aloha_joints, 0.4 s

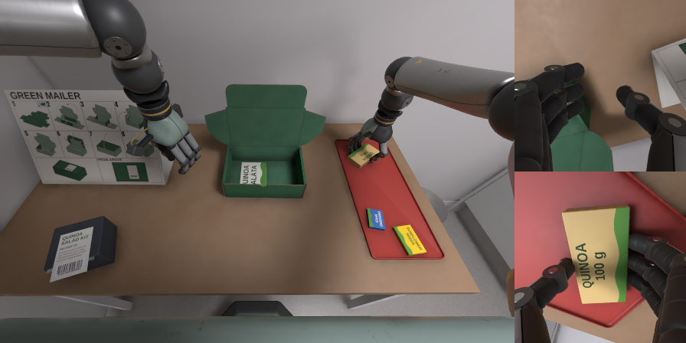R joints 98 32 -127 53 -67 24 77, 660 -394 831, 0 -1 -100, 80 60 -1, 53, tips 0 -36 145, 23 35 146, 0 35 146, -23 35 146. L joints 127 37 -120 114 -73 23 46, 489 199 995, 1 1 -100, 45 89 1, 34, tips 0 27 145, 23 -25 146, 0 -25 147, -23 -25 147. Torso joints 688. Base. Head 0 52. Camera 131 -1 1407, 61 0 -79, 0 -100 0
[2.215, 0.654, -2.096, 1.994, -1.272, 0.399, 0.798, 0.27, 0.000, 0.027, 0.145, 0.023, -0.025, 0.146, 0.000, -0.025, 0.147, -0.023, -0.025, 0.147, 1.705, 0.558, -2.213, 0.922, -1.166, 0.421, 1.346, 0.42, 0.000, -0.036, 0.145, 0.023, 0.035, 0.146, 0.000, 0.035, 0.146, -0.023, 0.035, 0.146, 0.688, 0.000, 0.000, 0.000, -0.003, 0.909]

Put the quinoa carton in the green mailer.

[2.213, 0.655, -2.097, 1.996, -1.270, 0.395, 0.799, 0.27, 0.000, 0.027, 0.145, 0.023, -0.025, 0.146, 0.000, -0.025, 0.147, -0.023, -0.024, 0.146, 1.816, 0.571, -2.210, 0.960, -1.266, 0.446, 1.323, 0.30, 0.000, -0.025, 0.143, 0.023, 0.030, 0.146, 0.000, 0.030, 0.146, -0.023, 0.030, 0.146, 0.689, 0.000, 0.000, 0.000, -0.003, 0.909]
